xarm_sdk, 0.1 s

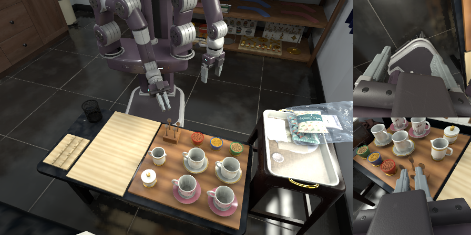R 393 128 158, 81 39 -43, 43 -90 0, 15. L 231 333 223, 0 0 -100, 65 -76 0, 78. Base. Camera 1073 222 822, -68 -5 -73, -6 100 -1
right.set_servo_cartesian([392.8, 128.3, 158.3, -179.9, -64.3, 25.7])
right.set_gripper_position(132)
left.set_servo_cartesian([230.9, 333.1, 223.1, 179.9, -0.1, 40.4])
left.set_gripper_position(708)
base.move(0.0, 0.0, 0.0)

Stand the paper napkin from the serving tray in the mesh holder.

right.set_servo_cartesian([394.0, 128.4, 174.9, -180.0, -64.4, 25.6])
left.set_servo_cartesian([230.9, 333.0, 223.2, 179.9, -0.1, 40.4])
base.move(0.0, -0.1, 0.0)
